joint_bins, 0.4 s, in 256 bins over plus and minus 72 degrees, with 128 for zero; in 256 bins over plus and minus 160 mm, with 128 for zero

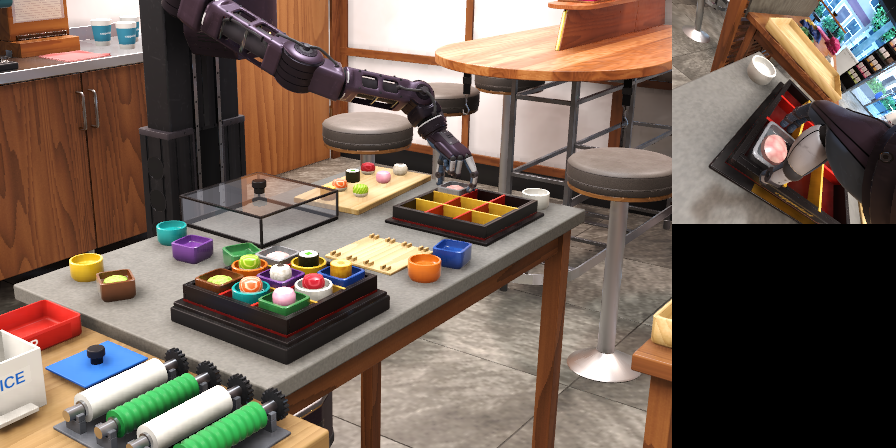R joints 63 -4 -88 49 30 -58 70, 605 91 50, 0 0 -100, 100 0 0, 65, tips 12 0 104, 20 78 105, 6 78 105, -8 34 51, -18 33 46. Torso joints 752. Base. Camera 1602 -1562 607, -59 74 -32, 78 62 -1

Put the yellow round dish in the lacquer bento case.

133 151 128 168 129 109 138 207 128 128 128 128 128 128 128 128 128 128 128 130 129 128 128 127 128 128 128
